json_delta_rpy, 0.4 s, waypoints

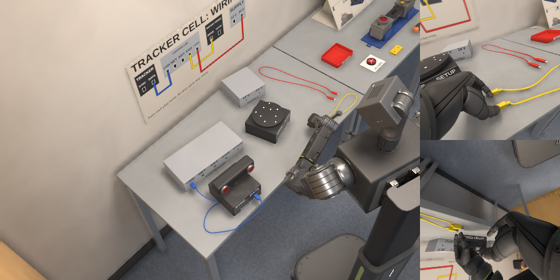R 374 -169 67, 92 37 14, -8 52 -85, 15, tips 13 20 104, 13 58 106, 5 37 62, -8 34 55, -18 33 50. L 511 -135 40, 11 -44 -89, -97 -25 0, 11, tips 13 -23 105, 13 -56 106, 5 -37 63, -8 -34 56, -18 -33 50. Base. Camera -468 759 1663, 57 -20 -79, -46 -88 -11

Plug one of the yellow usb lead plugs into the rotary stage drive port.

{"right": {"thumb": {"thumb_x": 0.1, "thumb_y": -0.2, "thumb_z": 0.1}, "index": {"index_x": -0.1, "index_y": 0.4, "index_z": 0.0}, "middle": {"middle_x": -0.4, "middle_y": 0.1, "middle_z": -0.5}, "ring": {"ring_x": 0.0, "ring_y": 0.0, "ring_z": -0.4}, "little": {"little_x": 0.6, "little_y": -0.2, "little_z": 0.0}}, "left": {"position": {"x": -1.2, "y": -5.0, "z": -26.3}, "rotation": {"roll": -0.2, "pitch": -1.2, "yaw": -0.3}, "grip": 0.13, "thumb": {"thumb_x": -0.5, "thumb_y": -0.4, "thumb_z": 0.2}, "index": {"index_x": 0.4, "index_y": 0.1, "index_z": -0.2}, "middle": {"middle_x": 0.0, "middle_y": 0.0, "middle_z": -0.5}, "ring": {"ring_x": 0.0, "ring_y": 0.1, "ring_z": 0.0}, "little": {"little_x": 0.3, "little_y": 0.3, "little_z": -0.4}}, "base": {"forward": 0.0, "left": -0.1, "turn_left": 0.0}}
